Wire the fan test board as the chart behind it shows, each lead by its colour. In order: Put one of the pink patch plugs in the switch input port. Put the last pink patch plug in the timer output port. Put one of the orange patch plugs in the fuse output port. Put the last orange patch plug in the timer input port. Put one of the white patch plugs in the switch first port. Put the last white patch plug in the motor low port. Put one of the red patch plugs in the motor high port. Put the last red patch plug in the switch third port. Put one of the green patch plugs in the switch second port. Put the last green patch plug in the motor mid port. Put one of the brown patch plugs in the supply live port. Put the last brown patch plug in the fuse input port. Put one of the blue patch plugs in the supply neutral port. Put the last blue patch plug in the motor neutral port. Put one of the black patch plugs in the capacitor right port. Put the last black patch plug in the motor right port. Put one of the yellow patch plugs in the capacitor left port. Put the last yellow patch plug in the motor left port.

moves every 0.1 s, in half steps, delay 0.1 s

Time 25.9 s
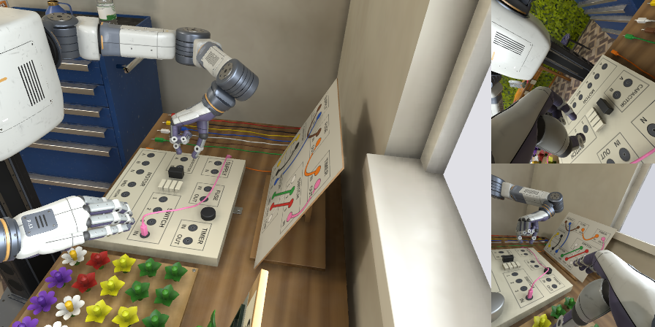C537 R437619363523583552583456534096t515488623i521606624m504606625r487607622l472604602e331616315 L468630441488596477596506473014t515473625i515433625m507456574r490459566l479461559e464592512

L569500610529488489500e490432543
L570508596529486489500e494448522
Re500498500 L571520581526486490500e497470505
L568536559524488490500e501492489
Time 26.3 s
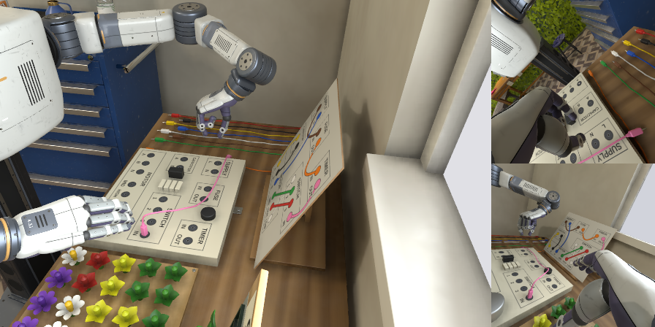C537 R437619363523583552583456534096t515488623i521606624m504606625r487607622l472604602e331616315 L482631462496600496598503482014t515473625i515433625m507456574r490459566l479461559e462578521

L556552538520490493500
L539556517516494495500
L518556508511496497500
L507544504
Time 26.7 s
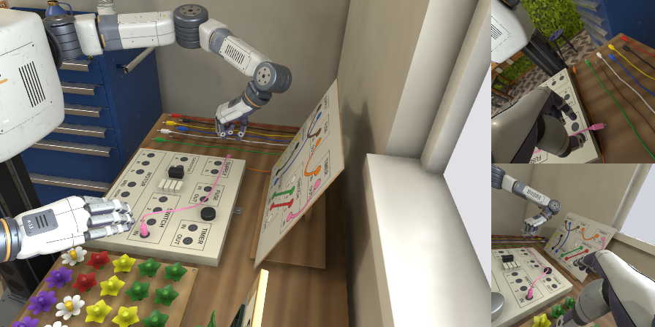C537 R437619363523583552583456534096t515488623i521606624m504606625r487607622l472604602e331617314 L493641470500600508599501489014t515473625i515433625m507456574r490459566l479461559e463579517

L502526501504500497500
L500512500
hold
hold
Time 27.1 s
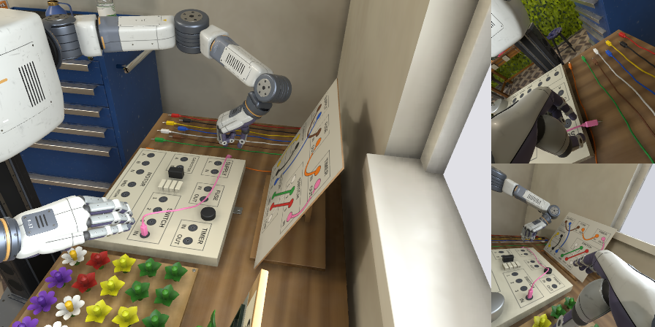C537 R437619363523583552583456534096t515488623i521606624m504606625r487607622l472604602e331617314 L493646471501599511599500489014t515473625i515433625m507456574r490459566l479461559e464582516

L500500500
hold
L499504502
L496510503502502501500
L493518505504506500500
L489530508504510500500
